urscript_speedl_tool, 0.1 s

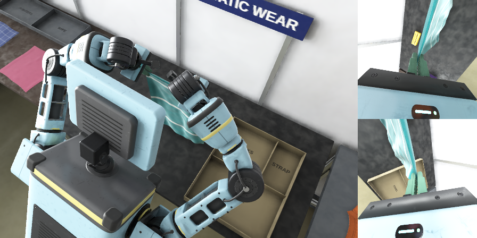R 76 774 550, 28 87 41, 48 -49 73, 4. L -112 772 677, 28 87 40, -47 49 -73, 4. Base. Camera 1184, 0 85 52, 100 0 0

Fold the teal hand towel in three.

speedl(in_tool([0.000, 0.000, 0.000, 0.00, 0.00, 0.00]), a=5) # right
rq_move(255) # right
speedl(in_tool([0.000, 0.000, 0.000, 0.00, 0.00, 0.00]), a=5) # left
rq_move(255) # left
set_base([-0.189, 0.005, 0.01])
